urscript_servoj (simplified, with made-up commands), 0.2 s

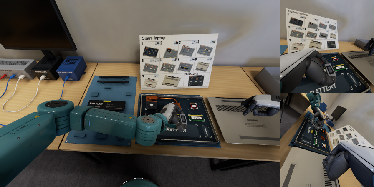R joints 26 86 -29 90 131 -57 -77, 447 -438 96, 7 12 -99, 50 86 14, 0, tips 21 44 81, 17 47 124, 6 43 75. L joints 67 11 -95 109 1 -60 132, 418 -169 79, -1 -77 -64, -100 0 0, 29, tips 15 -15 124, 15 -75 125, 6 -44 63. Torso joints 225. Base. Camera 180 3 529, 63 3 -77, 4 -100 0
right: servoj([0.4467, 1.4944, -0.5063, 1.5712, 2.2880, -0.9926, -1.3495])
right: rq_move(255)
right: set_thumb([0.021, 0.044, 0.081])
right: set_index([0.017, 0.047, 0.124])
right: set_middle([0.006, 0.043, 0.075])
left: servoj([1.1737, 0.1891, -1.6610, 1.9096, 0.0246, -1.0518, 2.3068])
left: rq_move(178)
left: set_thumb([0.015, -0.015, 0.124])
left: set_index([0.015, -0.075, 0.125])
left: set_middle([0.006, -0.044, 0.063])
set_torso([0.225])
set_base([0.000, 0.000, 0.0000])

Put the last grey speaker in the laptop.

right: servoj([0.4461, 1.4936, -0.5060, 1.5702, 2.2893, -0.9927, -1.3512])
right: set_index([0.017, 0.049, 0.125])
left: servoj([1.1379, 0.0072, -1.6626, 1.7486, 0.0029, -1.0754, 2.3080])
left: rq_move(217)
left: set_thumb([0.016, -0.032, 0.121])
left: set_index([0.017, -0.058, 0.122])
